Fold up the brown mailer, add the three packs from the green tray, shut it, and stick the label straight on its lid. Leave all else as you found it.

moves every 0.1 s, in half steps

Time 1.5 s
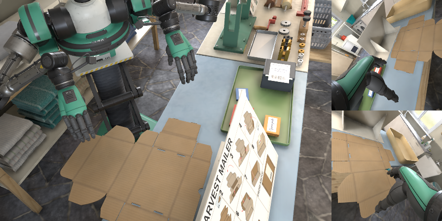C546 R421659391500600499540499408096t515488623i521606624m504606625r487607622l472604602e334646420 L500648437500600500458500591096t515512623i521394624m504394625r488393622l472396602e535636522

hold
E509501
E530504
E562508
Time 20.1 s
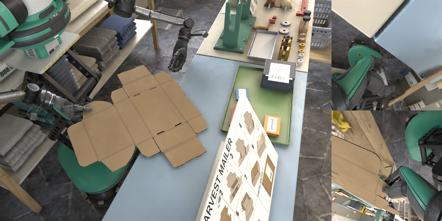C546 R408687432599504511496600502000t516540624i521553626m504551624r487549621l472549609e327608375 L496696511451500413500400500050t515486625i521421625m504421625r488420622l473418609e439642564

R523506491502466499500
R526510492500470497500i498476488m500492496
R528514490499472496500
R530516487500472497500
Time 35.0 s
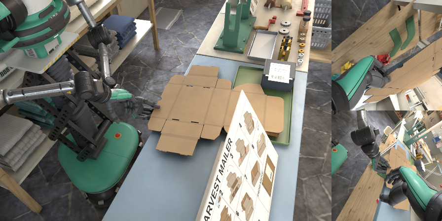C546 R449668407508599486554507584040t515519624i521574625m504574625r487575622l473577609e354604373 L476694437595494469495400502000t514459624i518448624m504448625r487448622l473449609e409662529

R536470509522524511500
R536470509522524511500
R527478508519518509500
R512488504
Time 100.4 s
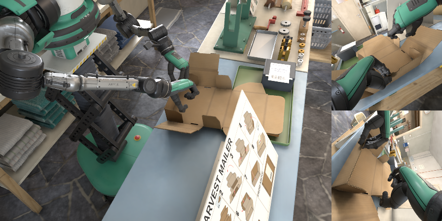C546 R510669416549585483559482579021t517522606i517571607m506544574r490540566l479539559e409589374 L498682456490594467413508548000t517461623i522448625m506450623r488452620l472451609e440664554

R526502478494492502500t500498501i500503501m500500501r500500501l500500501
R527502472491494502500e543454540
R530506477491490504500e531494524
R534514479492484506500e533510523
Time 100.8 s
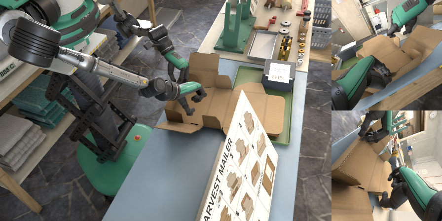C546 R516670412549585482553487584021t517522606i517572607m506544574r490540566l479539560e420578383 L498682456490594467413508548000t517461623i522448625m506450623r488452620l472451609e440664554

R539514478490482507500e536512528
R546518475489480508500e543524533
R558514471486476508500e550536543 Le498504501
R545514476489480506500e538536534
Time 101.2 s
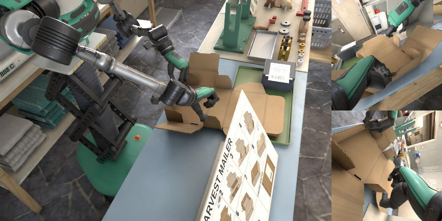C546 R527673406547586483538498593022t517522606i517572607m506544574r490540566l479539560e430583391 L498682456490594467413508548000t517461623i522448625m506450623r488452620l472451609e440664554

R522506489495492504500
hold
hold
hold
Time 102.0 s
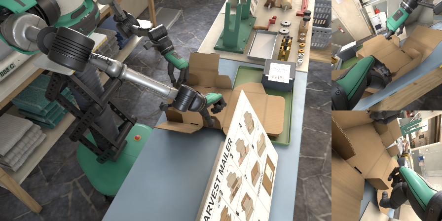C546 R531679404546587483534500594022t517522606i517572607m506544574r490540566l479539560e433593394 L498682456490594467413508548000t517461623i522448625m506450623r488452620l472451609e440664554

R510522500e504528505
R504508499e501510502
hold
hold
Rt500503500i500498501
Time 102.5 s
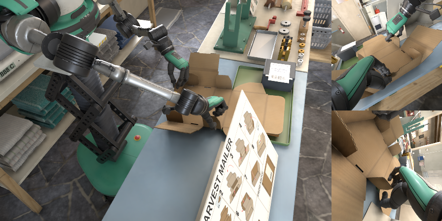C546 R533682404547587483534500594022t517522606i517572607m506544574r490540566l479539560e434596395 L498682456490594467413508548000t517461623i522448625m506450623r488452620l472451609e440664554

Rt501505500i500496501
Ri500495500
Rt500503500i500495500
Ri501495500
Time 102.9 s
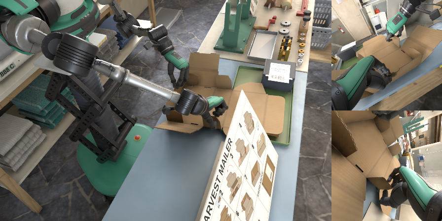C546 R533682404547587483534500594015t517526606i517568608m506544574r490540566l479539560e434596395 L498682456490594467413508548000t517461623i522448625m506450623r488452620l472451609e440664554

Rt500501500i501495500
Rt500502500i500495500
Rt500503500i500495500
Rt500504500i500495500
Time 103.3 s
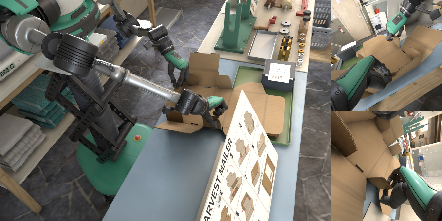C546 R533682404547587483534500594009t517529607i518561608m506544574r490540566l479539560e434596395 L498682456490594467413508548000t517461623i522448625m506450623r488452620l472451609e440664554

Ri501495500
Rt501504500i501495500
Ri501495500
Rt500504500i500495500
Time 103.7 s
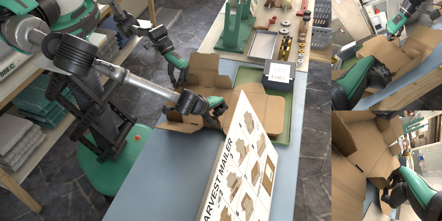C546 R533682404547587483534500594002t518533607i519556608m506544574r490540566l479539560e434596395 L498682456490594467413508548000t517461623i522448625m506450623r488452620l472451609e440664554

Ri500495500
hold
Rt500503497i501496497r500500499l500500499
Rt501510494i502491493m500500497r500500497l500500497
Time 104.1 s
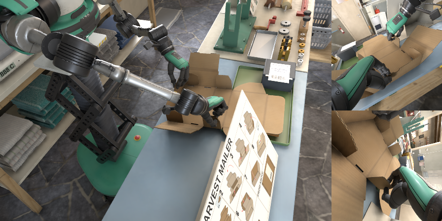C546 R533682404547587483534500594000t517535606i519551607m506544574r490540566l479539559e434596395 L498682456490594467413508548000t517461623i522448625m506450623r488452620l472451609e440664554

Rt502516489i503486488
Rt502517489i503486489m500500497r500500497l501500497
Rt502519489i503484488m500500497r500500497l501501498
Rt502517490i503485490m500500497l501501498
R498500501t501513493i502488493m500500497r500500497l500500498
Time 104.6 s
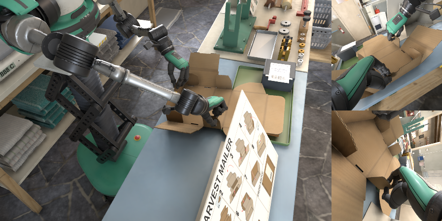C546 R533682404547587483534500594000t518536606i520550607m506545570r490540561l479540555e434596395 L498682456490594467413508548000t517461623i522448625m506450623r488452620l472451609e440664554

R494502502t502514492m500500497l500500498
R485504504501500502500m500500497r500501497l500500498
R479504506500500497500t502515491i503488491m500500497l500501498
R476500508497500492500t502517489i503487489m500500497r500501498l500501498
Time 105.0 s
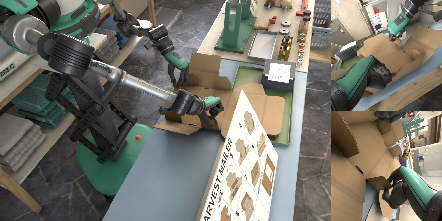C546 R530682405548586482535500594000t517536606i519550608m506546566r490541558l479541553e432595392 L498682456490594467413508548000t517461623i522449625m506450623r488452621l472451609e441664554

R474498512497500490500t503519488i504485487m500500497r499501498 L504512499
R471496515496500488500t503520487i504484486l500501499 L506512498
R468500514495498486500m500500498r500501499l500501499 L506512498
R466502515496498485500r500502499
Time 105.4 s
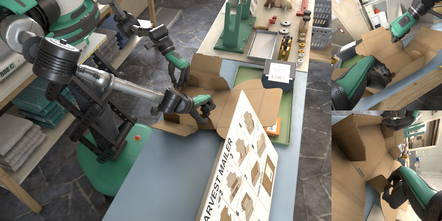C546 R525681406555581479535501594000t517536606i519550608m506546564r490542556l478542551e425593385 L499682455490594467413508549000t517461623i522449625m506450623r488452621l472451609e441664554

R465506517498498487500
R462514519496498488500
R463520518496498488500
R465528517497498490500
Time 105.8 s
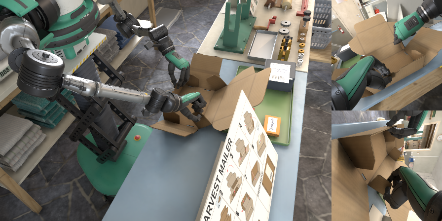C546 R518680409565572475535500594000t514538605i519552609m506546563r490543556l478542551e416596378 L499681455490594467413508549000t517461623i522449625m506450623r488452621l472451609e441664554

R466534515497498490500
R470538513496498491500t506517491
R474540509497496492500
R481540505497496492500
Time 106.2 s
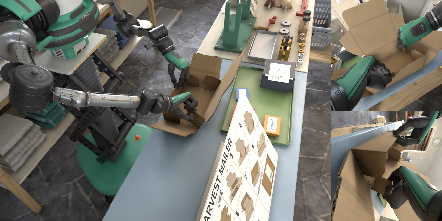C546 R513682412571565474534499594000t515539602i519553609m506546563r490543556l478542551e408604374 L498681455490594467413508549000t517461623i522449625m506450623r488452621l472451609e441664554

R490536500
R499530496498500501500
hold
hold
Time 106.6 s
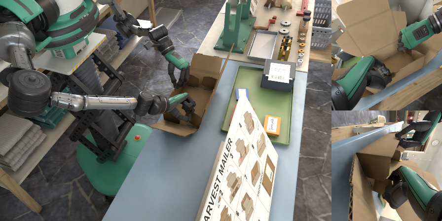C546 R512683412573564474535499594000t516539602i519553609m506546563r490543556l478542551e405608373 L498681456490594467413508549000t517461623i522449625m506450623r488451621l472451609e441664554

hold
R499528496 L506518498
R495532496 L506522498
R493532498 L504522499
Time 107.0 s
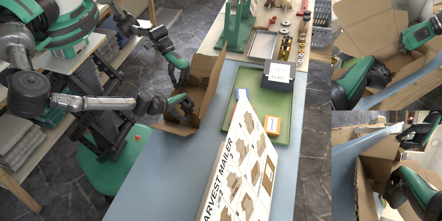C546 R510684413573564474535499594000t517539602i519553609m506546563r490543556l478542551e404609373 L498682455490594466413509549000t517461623i522449625m506450623r488452621l472451609e441664554

R495530496
R502526496
R506522495
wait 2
R510518493
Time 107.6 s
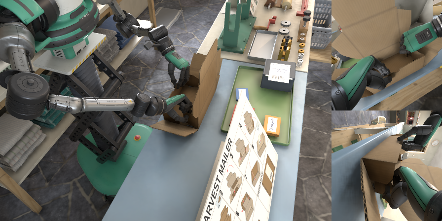C546 R509685413573564474535499594000t517539602i519553609m506546563r490543556l478542551e403610373 L498682455490594466413509549000t517461623i522449625m506450623r488452621l472451609e441664554

L506524498
hold
R510518493 Lm499505498
hold
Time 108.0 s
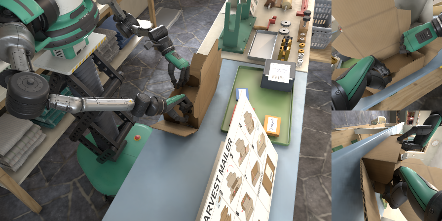C546 R509685413573564474535499594000t517539602i519553609m506546563r490543556l478542551e403610373 L498682455490594466413509549000t517461623i522449625m505450623r488452621l472451609e441664554

hold
R510520497496490491500
R510522497493480480500
R505524494492476476500
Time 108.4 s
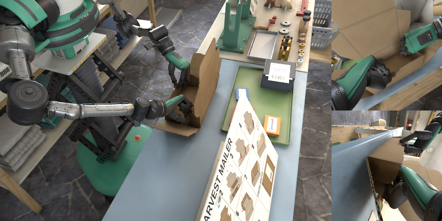C546 R510685413581555479526500597000t518538602i519553609m506546563r490543556l478542551e400616373 L499682455490594466413509548000t517460623i522448625m504449623r488452621l472451609e441664554

R502520493492478476500
R504520495494486485500
R505520496
hold
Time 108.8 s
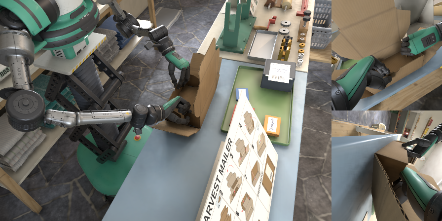C546 R510685413587546483518501598000t518538603i519553609m506546563r490543556l478542551e394625375 L499682455490594466413509548000t517460623i522448625m504449623r488452621l472451609e441664554

hold
R505514496
R505508496499498498500
R505508496
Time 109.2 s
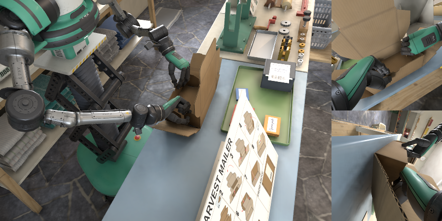C546 R510685413587546483518501598000t519538603i519553609m506546563r490543556l478542551e394625375 L499682455490594466413509548000t517460623i522448625m504449623r488452621l472451609e441664554

hold
hold
R504506499498500497500
R503504498
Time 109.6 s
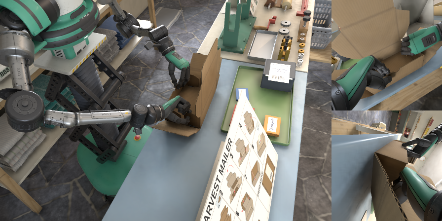C546 R510685413588545482519502598000t519538604i519553609m506546563r490543556l478542551e393625375 L499682455490594466413509548000t517460623i522448625m504449623r488452621l472451609e441664554

R503504498498498497500
R504506499
hold
hold
Rt501517490 L502516499t501484494i498510496m500503499r500501499
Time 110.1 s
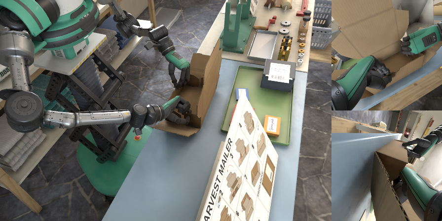C546 R510684412588543482519502598000t519538604i519552609m506546563r490543556l478542551e392626375 L499682455490594466413508548000t517460623i522448625m504449623r488452621l472451609e441664554

L502510499t500499500i500501500m500501500r500501500
L502504499t500501500i500499500m500499500r500499500l500499500
L502496499t500501500i501499500m500498500r500498500l500498500
L502486499t500501499i500498499m500497499r500497500l500497500
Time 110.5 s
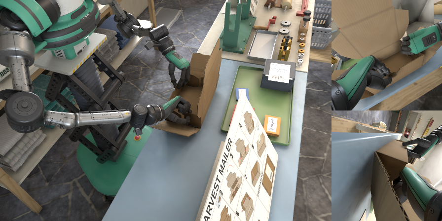C546 R511684412588544482519502598000t519538604i519552609m506546563r490543556l478542551e392626375 L499681455489594467413507548001t517463624i522446626m504448624r487450621l472450609e441664554

L501472502t500502500i500498500m500497500r500497500l500496500
L503452510500502497500t499509500i500489500m500490501r500489500l500490500
L507440522504506495500t499515500i500485500m500486501r500485500l500481500
L523450550509514488500t498519501i499483500m500485501r500482501l499481500
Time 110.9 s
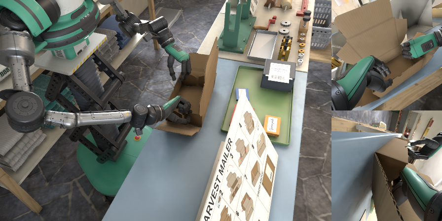C546 R511684412588544482518502598000t519538604i519552609m506546563r490543556l478542551e393626375 L499674457491594468413508549013t517468624i522440626m504441624r487443621l472443609e445663554

L540468575511522482500t499516501i499484500m500482501r500481501l500481500
L548482589513526478500t499509501r500486501l501488500
L547490592513526478500l501492500
L547496592513526478500r500497500
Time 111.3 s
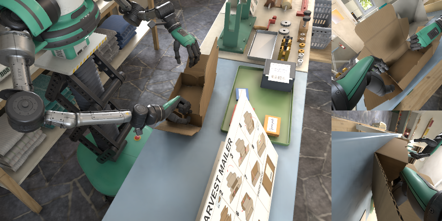C546 R511684413588544483518502598000t519538604i519552609m506546563r490543556l478542551e393626375 L509667477502598478426516566050t515486625i521421626m504421625r487421622l472420610e449655571

L547500592513526478500
L547502592515526476500
L547504592515526476500
Rt501518489i504482486 L547508592513526478500
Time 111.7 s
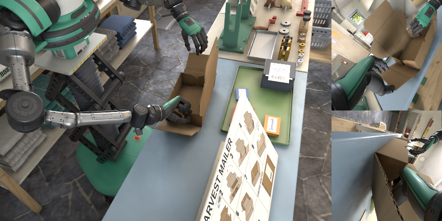C546 R511684412588544483518502598000t519538604i519552609m506546563r490543556l478542551e393626375 L520667497516598487444520581050t515486625i521421626m504421625r487420622l472418610e449643588

L544508585511524479500e487454550
L530506553508514487500
L510502517
hold
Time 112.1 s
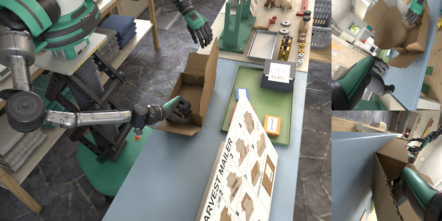C546 R511684413588544483518502598000t519538604i519552609m506546563r490543556l478542551e393626375 L526668510524596489456521587050t515486625i521421626m504421625r487420622l472418610e447637595

hold
hold
hold
L488520511500496500500
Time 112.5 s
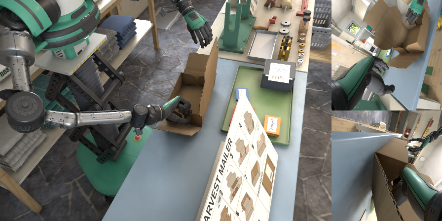C546 R511684413588544483518502598000t519538604i519552609m506546563r490543556l478542551e393626375 L526668509524596490456520587050t515486625i521421626m504421625r487420622l472418610e447637595

L477538520500490500500
L476546511
L484542495
L491524482502506496500
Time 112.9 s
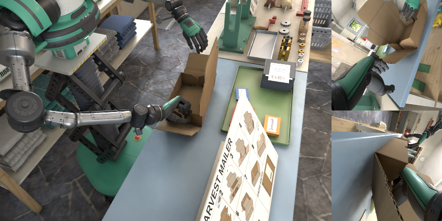C546 R511684413588544483518502598000t519538604i519552609m506546563r490543556l478542551e393626375 L521677511525596491453521586050t515486625i521421626m504421625r487420622l472418610e440639596

L497500472504516492500
L499480463505524486500
L501472454506530485500i502496500
Rt501518488i504482487 L500472447507532482500i502493500
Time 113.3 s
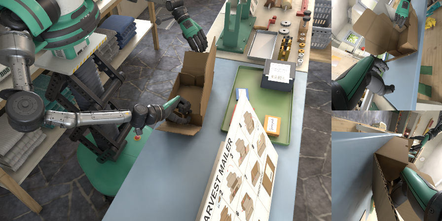C546 R511684413588544483518502598000t518538605i519552609m506546563r490543556l478542551e393626375 L522672503533594489472521594050t515486625i521422625m504421625r487420622l472418610e445638595

L505470446505530481500
L504478449507530482500
L506484455508530481500
L506490458507526482500
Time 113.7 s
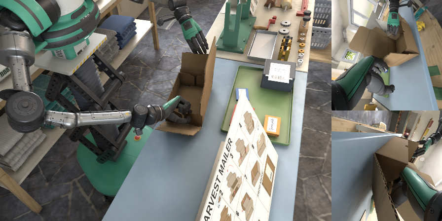C546 R511684413588544483518502598000t518538605i519552609m506546563r490543556l478542551e393626375 L523668493543589486494518598051t515486625i521420625m504421625r487420622l472418610e453639590

L503492455507524482500
L503494455508524481500
L503496458507522480500i500501501
Rt502518486 L499494458505516484500i500501500
